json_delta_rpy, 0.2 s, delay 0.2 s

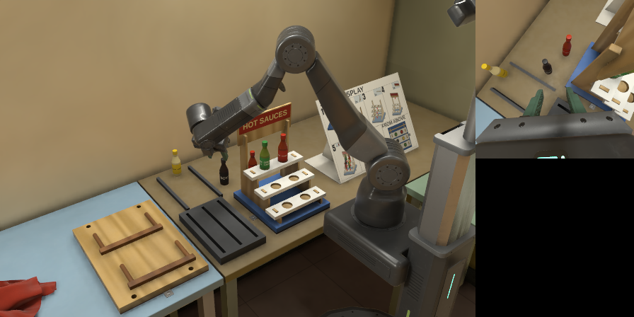R 521 289 1011, 29 -41 -87, -81 -59 1, 45. Base. Camera -660 986 1844, 71 -47 -53, -56 -83 -3

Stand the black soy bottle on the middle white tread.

{"arm": {"position": {"x": 24.4, "y": -23.6, "z": -18.9}}}
